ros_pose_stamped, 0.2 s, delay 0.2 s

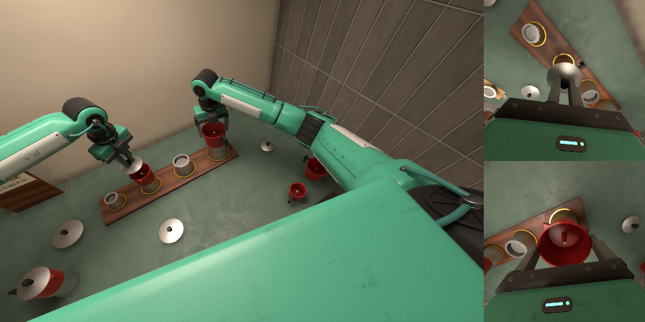R 666 -112 167, 1 0 -100, 1 -100 0, 99. L 601 210 194, 1 0 -100, 76 -65 1, 16. Base. Camera 122 -25 719, 53 -21 -82, -36 -93 0
right_pose: {position: {x: 0.6659, y: -0.1117, z: 0.1669}, orientation: {x: 1.000, y: 0.004, z: 0.003, w: 0.002}}
right_gripper: {position: 0.0990}
left_pose: {position: {x: 0.6015, y: 0.2099, z: 0.1938}, orientation: {x: 0.907, y: 0.421, z: 0.004, w: 0.004}}
left_gripper: {position: 0.0159}
base: {forward: 0.0000, left: 0.0000, turn_left: 0.000}

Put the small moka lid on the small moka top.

right_pose: {position: {x: 0.6663, y: -0.1136, z: 0.1589}, orientation: {x: 0.901, y: -0.434, z: 0.001, w: -0.002}}
right_gripper: {position: 0.0890}
left_pose: {position: {x: 0.5835, y: 0.1865, z: 0.1936}, orientation: {x: 0.907, y: 0.420, z: 0.000, w: 0.004}}
left_gripper: {position: 0.0070}
